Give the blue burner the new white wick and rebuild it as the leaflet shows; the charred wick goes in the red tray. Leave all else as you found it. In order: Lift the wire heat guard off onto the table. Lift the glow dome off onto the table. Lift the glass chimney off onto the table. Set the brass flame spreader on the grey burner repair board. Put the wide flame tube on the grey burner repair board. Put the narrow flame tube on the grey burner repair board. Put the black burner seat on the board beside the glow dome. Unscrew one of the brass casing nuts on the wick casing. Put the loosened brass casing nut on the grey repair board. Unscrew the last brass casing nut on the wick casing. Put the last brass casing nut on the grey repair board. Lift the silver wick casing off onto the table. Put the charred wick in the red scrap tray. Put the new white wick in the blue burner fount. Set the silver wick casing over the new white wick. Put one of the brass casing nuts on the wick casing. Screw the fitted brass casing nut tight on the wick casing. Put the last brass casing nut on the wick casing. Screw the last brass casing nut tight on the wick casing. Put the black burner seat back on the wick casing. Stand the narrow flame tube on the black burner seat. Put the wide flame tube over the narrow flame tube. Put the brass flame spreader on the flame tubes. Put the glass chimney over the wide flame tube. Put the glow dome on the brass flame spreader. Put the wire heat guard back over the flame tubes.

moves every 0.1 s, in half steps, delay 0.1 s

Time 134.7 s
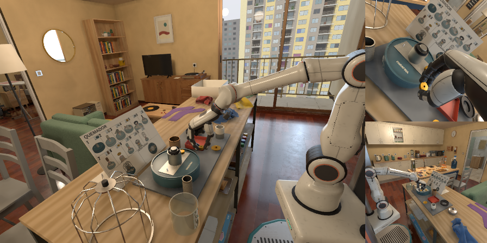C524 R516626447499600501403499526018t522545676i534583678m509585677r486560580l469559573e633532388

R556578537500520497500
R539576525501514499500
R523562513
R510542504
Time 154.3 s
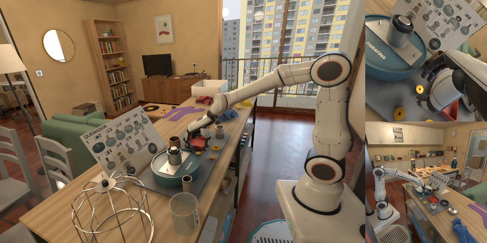C524 R509633465499600501404499527063t521524676i534609678m509608678r486558588l469557579e617533399

R466426463499472499500r500500503l501500502
R458436457499466499500m500506500r500500503l501500502
R455438454499464499500r500500503l500500502
R455442454497464500500r500499502l500500502
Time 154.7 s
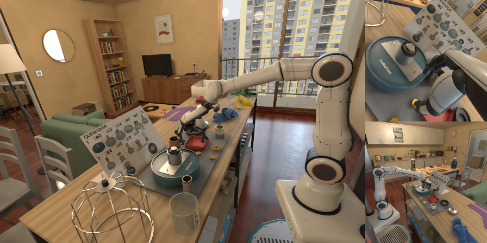C524 R500618456500600501400500503086t521513676i534620678m509620678r486558592l469556582e615533400

R455446454497464500500r500499502l501500502
R457454455497464500500
R455460454497462500500l501499501
R457478455497464500500
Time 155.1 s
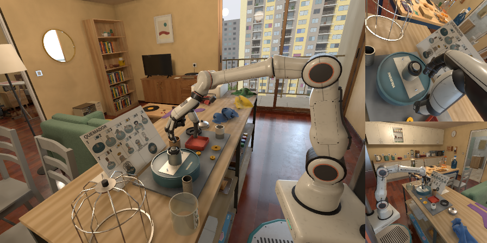C524 R491608446500600501403501475086t521512676i534620678m509620678r486557594l470556584e608534404

R455496454499464501500
R457514455499466501500
R463526461497470500500
R473526470497476500500
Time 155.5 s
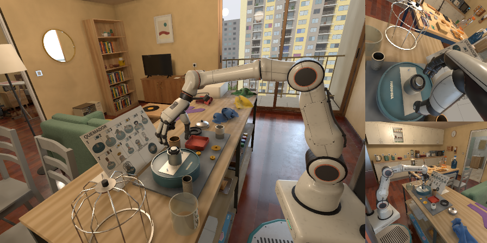C524 R481610437501600501412501452086t521512676i534620678m509620678r486557594l470555584e598538408

R483520480496484502500
R492508490
R500502497499498501500
hold
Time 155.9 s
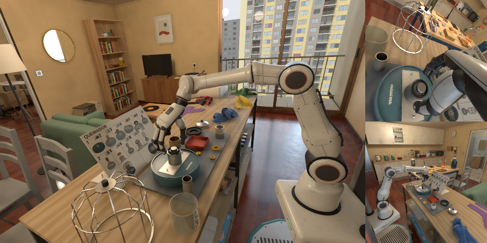C524 R479613434500600500416500445086t521512676i534620678m509620678r486557594l470555584e594539409

hold
R503510500t500504500i500497500m500497500
R504522498t500506500i500495500m500495500
R504532498i500495500
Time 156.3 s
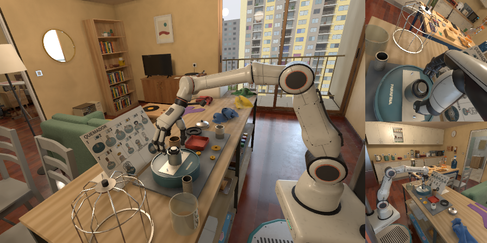C524 R479615434500600499416500445080t521516676i534617678m509617678r486557594l470555584e594539409

R504536498t500505500i500495500m500495500
R503534500t500504500i500495500m500495500
R503524500t500504500i500495500m500495500
R503510500t500504500i500495500m500495500
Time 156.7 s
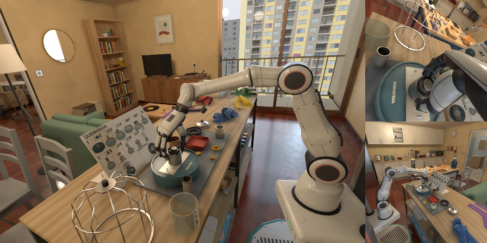C524 R479622434500600499416500445068t521521676i534610678m509611678r486557594l470555584e594540409

Rt500504500i500495500m500495500
Rt500504500i500495500m500495500
Rt500499500i500495500m500495500
Rt501500500i500499500m501500500
Rt501507499i500498499m500499499r500500498l500500499
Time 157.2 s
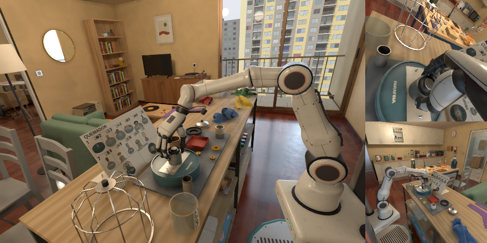C524 R479623434500600500416500445061t521523677i534605678m509606678r486557594l470555584e594540409

Rt501514499i499496499m500496499r500500496l501500496
Rt501516498i499494499m499493498r500500496
Ri499493499r500500496l501501496
Rt500515498i499491499m500492498r500500496l501501496
R501494499r500501496
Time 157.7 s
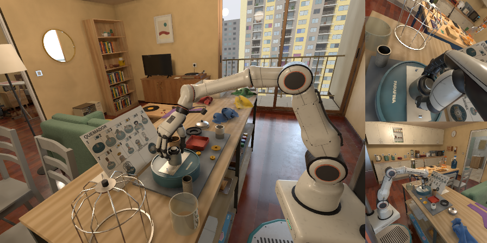C524 R479623434500600500416500445058t522526676i534605678m508606677r486557590l470556580e594540409

R501480499r500501496l500501497
R503460500r500501496l500501497
R501436501
R501420501r500501496l500501497
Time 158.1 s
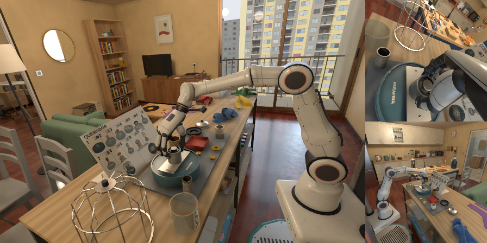C524 R479617434500600499416500445058t521525677i534604678m509605677r486558584l470558575e595539409

R500416500
R503420503
R513440515500504500500r499502499l500501499
R529458534500510500500
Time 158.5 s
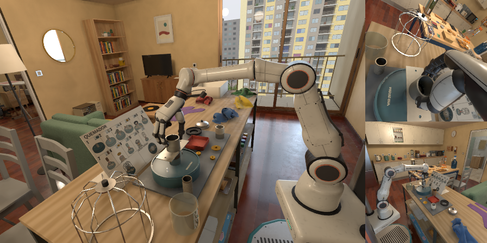C524 R479601434500600500416500446058t521525677i534604678m509605677r486558581l469559573e596538408

R548476557500516500500
R562488575500520500500r500502499
R568496586500522500500
R570502587501522499500
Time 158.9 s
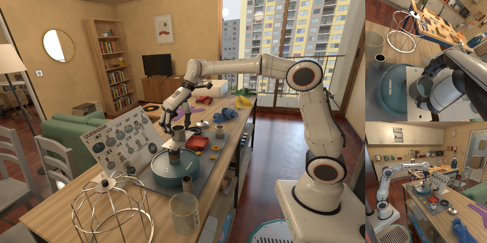C524 R490597448499600500410499457058t521525677i534604678m509605677r486561580l469560572e604536408

R568506586500522497500
R569510584501524499500
R569512584501524499500
R569512584501522499500
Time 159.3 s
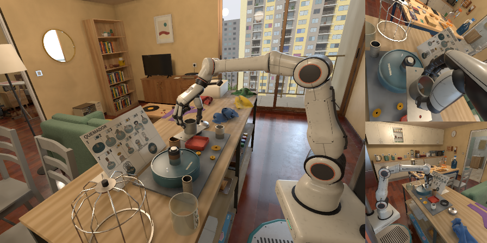C524 R505599466499600499404499473058t521525677i534604678m509605677r486561579l469559572e610535408

R568514586501522499500
R567516584503522497500
R568516583503522497500
R568516583501522499500
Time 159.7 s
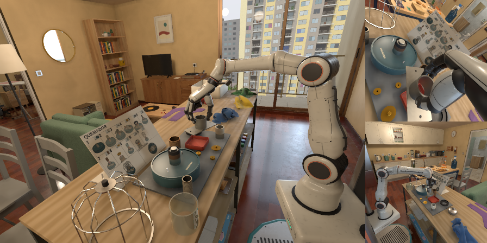C524 R518601483499600499401499488058t521525677i534604678m509605677r486561579l469559572e613535410

R567516584501524499500
R568516586501524499500
R567514584501522499500
R568514586503522497500
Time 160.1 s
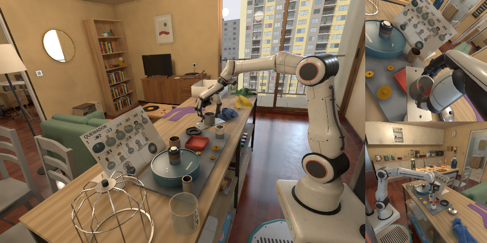C524 R534606503499600499400499508058t521525677i534604678m509605677r486561579l469559572e615536416

R567516584503522497500
R568516583501524499500
R566520582501524499500
R566524582503522500500
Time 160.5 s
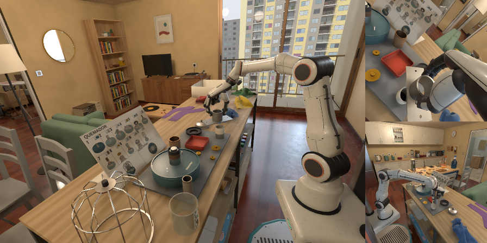C524 R549610522499600499403500525058t521525677i534604678m509605677r486561579l469559572e616538423

R562536578504520498500
R558548574503520497500t502516498
R550566564501518499500
R544578553503514500500
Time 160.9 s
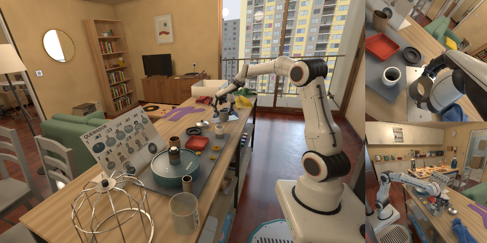C524 R562619539500600499408500539058t521525677i534604678m509605677r486561579l469559572e617542433

R532582539503512500500
R521578527503508500500
R509560511504504498500
R503540503
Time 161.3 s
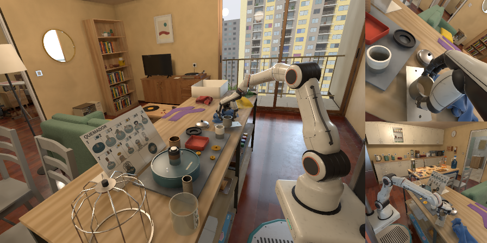C524 R569636547499600499411500546058t521525677i534604678m509605677r486561579l469559572e618545439

R497516497503500500500
R498504496
hold
hold
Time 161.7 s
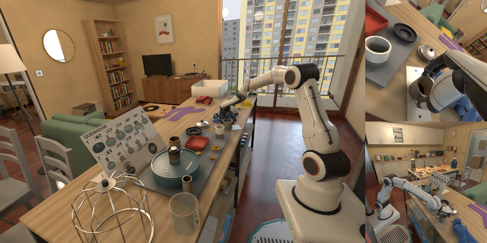C524 R569640547500600500411500546058t521525677i534604678m509605677r486561579l469559572e618545439

R501500499t501508499i500496499m500496499
R501498499t501500500i500500501m500499500
Rt500499500i500501500m500501500
R501498499t500498500i500501500m500502500
Rt500498500i500502500m500502500
R501494499t500497500i500503500m500503500
R500478497t500494500i499509500m500507500r500498505l501498505
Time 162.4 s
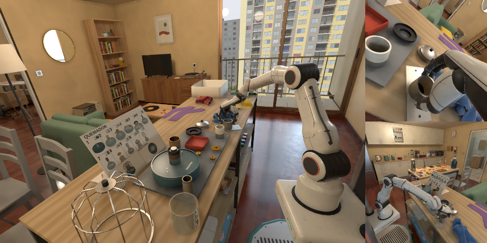C524 R569639547500600500411500546065t521522677i534608679m509609678r486561579l469559572e618545439

R500460497
R498446496t500497500r500497509l501497508
R494440492500498500500r500499506l500499505
R479448470500494500500r500501505l500500504
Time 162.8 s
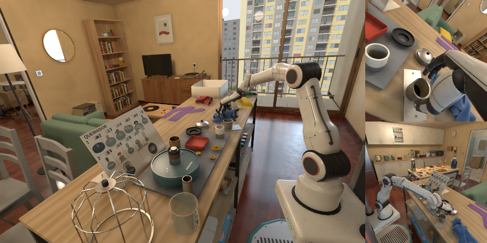C524 R569629546500600500411500546077t521517677i533615678m509615678r486558589l469556580e618544436

R459458447500490500500t500501500r500500503l500500502
R442470426500486500500t500501500r500499504l501500502
R435476417499484499500r500499502l501500502
R432480411499484499500r500499502l501500502
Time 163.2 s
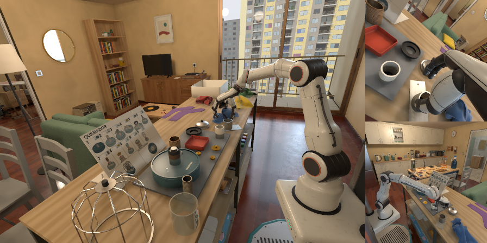C524 R558622532500600501407500537076t521518677i533615678m509615678r486558593l470556583e617539426

R432482411499484501500l500499501
R432484411499482501500l500499501
R433484413497482500500
R433484413497484500500
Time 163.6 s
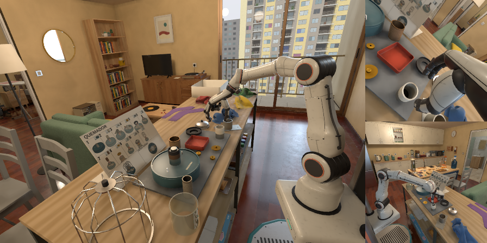C524 R543619513500600501403500525076t521518677i533615678m509615678r486557594l470555585e616536416

R433484413499484501500
R432484411499482501500
R432482411499482501500
R433484413499484501500
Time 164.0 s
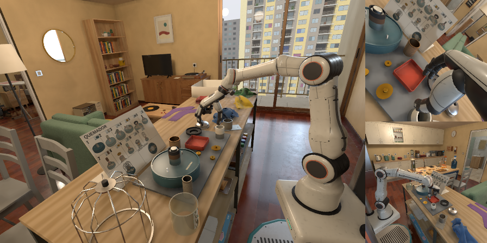C524 R528616495501600501401500513076t521518677i533615678m509615678r486557594l470555585e615534409

R432482411499484501500
R430484413497482500500
R430482413497482503500
R433484413497484503500
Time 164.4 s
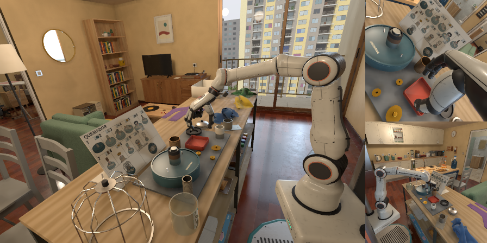C524 R512612476501600501400501500076t521518677i533615678m509615678r486557594l470555585e614534405

R433482413499484501500
R432484414499484501500
R432484414499484501500
R433486413499484501500
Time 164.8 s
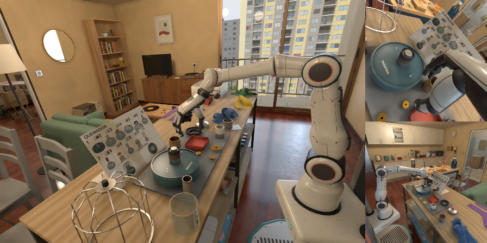C524 R497609457501600501401501488076t521518677i533615678m509615678r486557594l470555585e611534404

R433490413497482503500
R435498417497484503500
R441504422497486503500
R456508441499488501500
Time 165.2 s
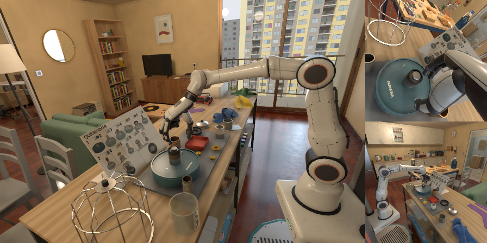C524 R485608441501600500403501477076t521518677i533615678m509615678r486557594l470555585e606535404

R473508465500492503500
R488504484
R498500496497500503500
hold
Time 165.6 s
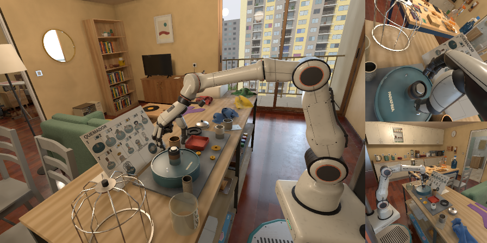C524 R479610434500600500404500472076t521518677i533615678m509615678r486557594l470555585e602536404

hold
R500510500t500503500i500498500m500497500
R500522500t500505500i500495500m500495500
R501534501t500505500m500495500
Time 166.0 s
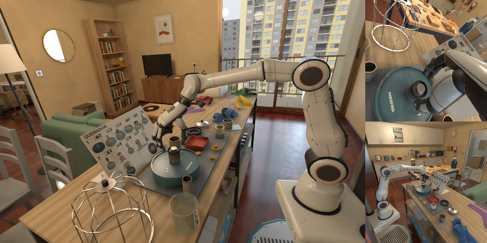C524 R479612434500600500404500472071t521520677i533613678m509612678r486557594l470555585e602536404

R501538501t500504500i501495500m500495500
R503534500t500504500i501494500m500495500
R503524500t500504500i500494500m500495500
R503512500t500504500i500493500m500495500
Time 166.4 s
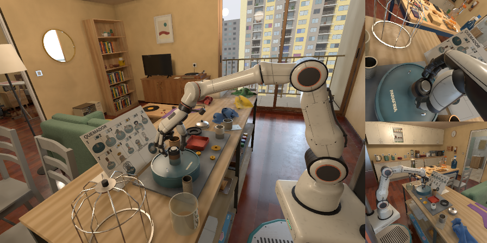C524 R479619434500600500404500472059t522526677i534606679m509605678r486557594l470555585e601536404

Rt500504500i500493500m500495500
Rt500504500i500493500m500495500
Rt499500500i500497500m500495500
Rt500502500i500497499m500499500
Rt500507499i499496499m500499499r500500498l501500499
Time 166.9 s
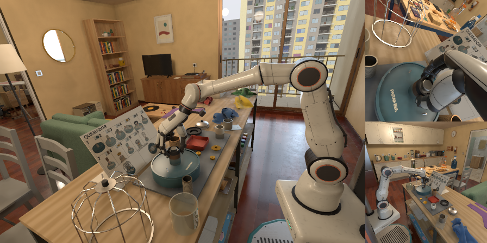C524 R479620434500600500404500473051t521527677i534599679m509600678r486557594l470555585e601536404

Rt501513498i499494499m500497499r500500496l501501496
Rt501515497i499493498m500495498r500500496
Rr500500496l501501496
Ri499491498m500493498r500500496l501501496
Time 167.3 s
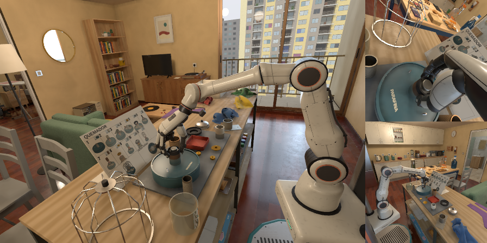C524 R479620434500600500404500473049t521530677i534599678m509600678r486557590l470556581e601536404

R501494501r500500496
R501480501r500501496l500501497
R501462501m500494499r499501496l500501497
R501440501
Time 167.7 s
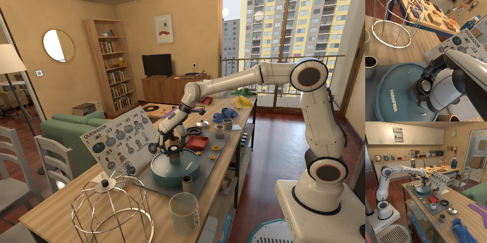C524 R479616434500600500404500472048t521529676i534598678m509599678r486557584l470558576e601536404

R501426501t501514498r499501497l500501497
R503416500
R504418501r500502498l500501498
R508434512500502500500
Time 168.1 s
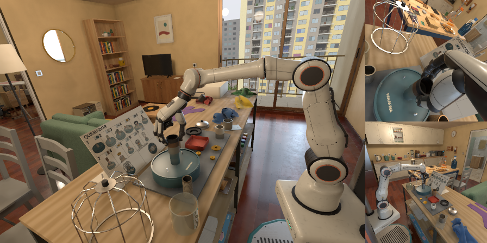C524 R479600434499600500404499472049t521529677i534598678m509599678r486559581l469559573e603536404

R516458528500504500500r500502499
R528484552499508499500
R539502573499512499500
R545522584500514500500
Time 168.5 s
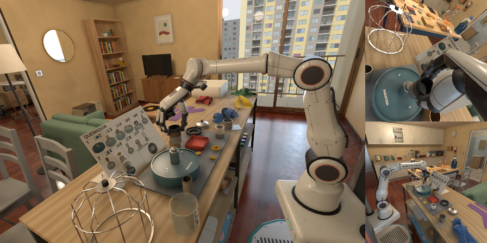C524 R484595445500600499402500478048t521529677i534598678m509599678r486560580l469559572e605535405

R545538584500514500500
R545544584501516499500
R545544584501514499500
R545544584501514499500
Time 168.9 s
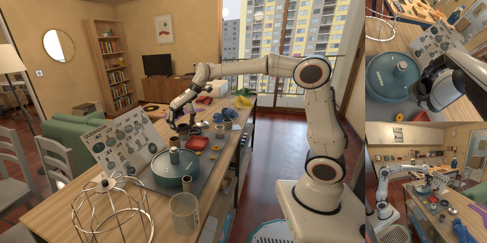C524 R494604463499600499401499489048t521529677i534598678m509599678r486560580l469559572e607535408

R545546581501514499500
R545544581503514500500
R547544583503514500500
R544540580503514500500
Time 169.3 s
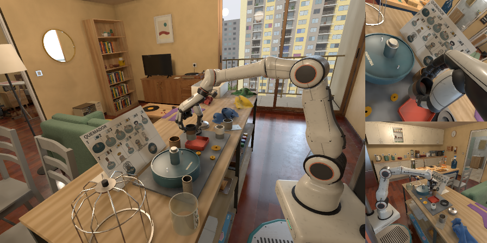C524 R504614481499600499400499500048t521529677i534598678m509599678r486560580l469559572e607536413

R539540573501512499500
R527532551501510499500
R517524529t503514498m499494498r499501499
R508512510503502500500
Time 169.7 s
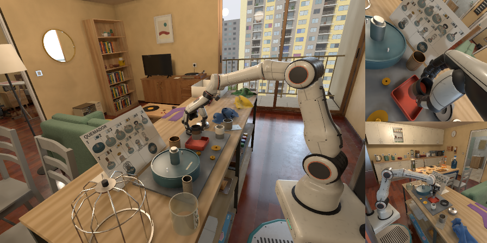C524 R509621493500600499400500507048t521529677i534598678m509599678r486560580l469559572e606538417

hold
hold
hold
hold
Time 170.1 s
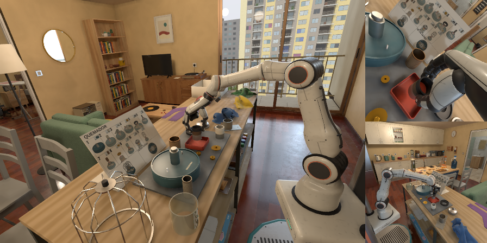C524 R510623494500600500400500507048t522529677i534598678m508599678r485561580l469559572e606538417

hold
R501510499
R501524499t500514498
R501538499
R501542499
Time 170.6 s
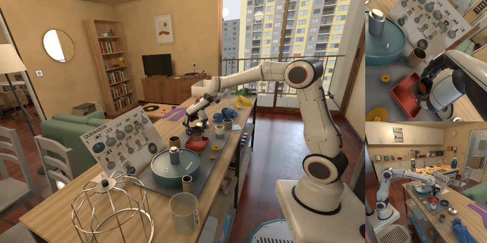C524 R510626494500600500400500507048t522529677i534598678m508599678r485561580l469559572e606538418

R501536499
R501524499
R501510499
hold
